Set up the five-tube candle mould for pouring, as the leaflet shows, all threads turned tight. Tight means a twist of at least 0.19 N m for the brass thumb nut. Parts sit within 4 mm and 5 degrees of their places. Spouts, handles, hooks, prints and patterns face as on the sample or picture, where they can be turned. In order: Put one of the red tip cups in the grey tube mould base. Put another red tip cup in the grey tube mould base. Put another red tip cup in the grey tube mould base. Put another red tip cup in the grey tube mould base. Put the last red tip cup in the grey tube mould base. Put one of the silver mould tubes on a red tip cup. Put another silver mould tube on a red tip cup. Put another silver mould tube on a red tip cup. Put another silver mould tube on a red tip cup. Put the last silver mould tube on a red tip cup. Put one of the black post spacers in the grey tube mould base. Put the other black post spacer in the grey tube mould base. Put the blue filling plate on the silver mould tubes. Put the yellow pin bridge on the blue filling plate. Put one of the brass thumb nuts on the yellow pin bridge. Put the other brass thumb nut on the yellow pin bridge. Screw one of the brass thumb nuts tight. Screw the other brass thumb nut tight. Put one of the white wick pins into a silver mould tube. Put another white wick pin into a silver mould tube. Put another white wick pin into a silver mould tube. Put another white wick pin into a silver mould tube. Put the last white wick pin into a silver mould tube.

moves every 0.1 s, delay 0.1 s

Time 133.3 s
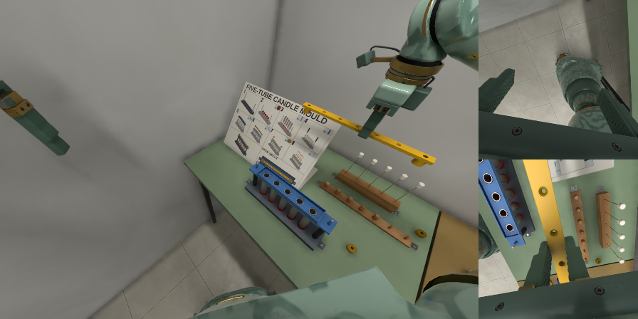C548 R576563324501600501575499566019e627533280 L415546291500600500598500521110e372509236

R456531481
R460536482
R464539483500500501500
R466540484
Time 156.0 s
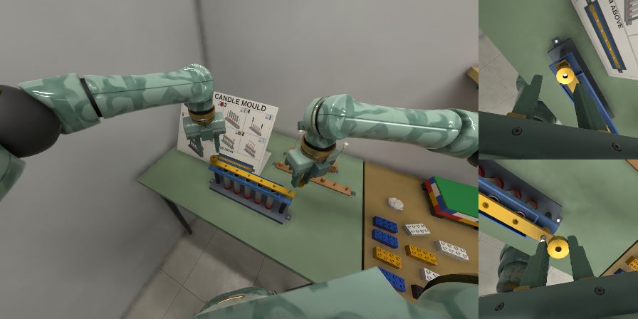C548 R541596312500600499596500529026e611545299 L478594342500600500596501529042e428530292

R491500500
R497500499 L500499499
hold
hold
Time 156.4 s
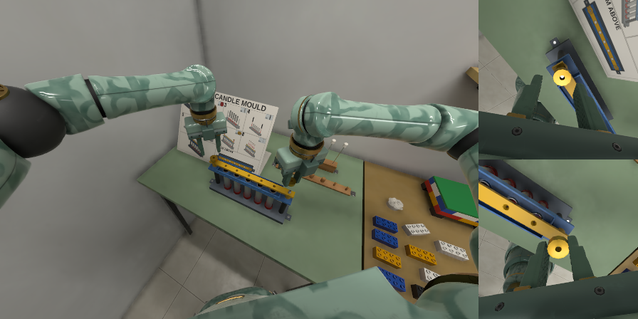C548 R538596312500600499596500529026e609545301 L478594343500600500596500529042e427530292

R501505496 L501506500
R502510493 L503512500
R503511493 L504518500
R502509495 L503520500
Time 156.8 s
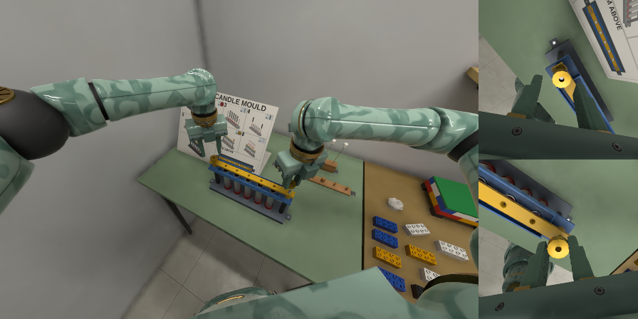C548 R538599311500600499596500529026e609546300 L479597343500600500596500529042e428532292

R501508497 L501517500
R500508499 L500511499
R500507499 L500505499
R500506499
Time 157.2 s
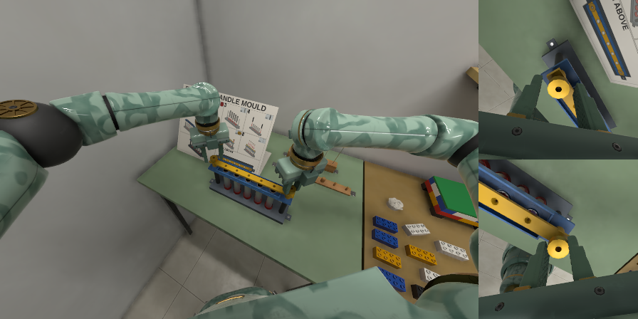C548 R539603310500600499596500529026e610549299 L480604343500600500596500529042e429537293

R500504499
hold
hold
R500499499
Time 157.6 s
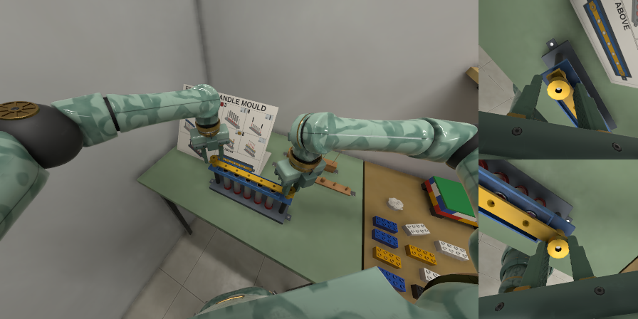C548 R539604310500600500596500529026e610549299 L480604343500600500596500529042e429537293

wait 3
R500500499500477500514 L500500500500522500479
R500500498500454500500 L500500500500545500500
R500500499499444500500 L499500499499554500500
R500500500499443500500 L499500499499554500500
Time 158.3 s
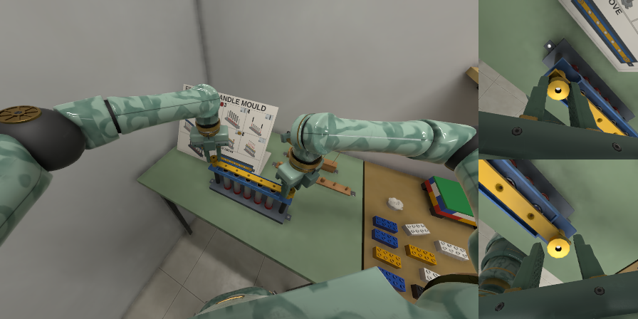C548 R539604310500600500581500558040e610551299 L480604343500600500600500497026e429539293

R500500500499444500500 L499500499500554500500
R499500499499444500500 L499500499500554500500
R499499499500444500500e498512498 L499500499499555500500
R500499499500444500500 L499500499499554500500
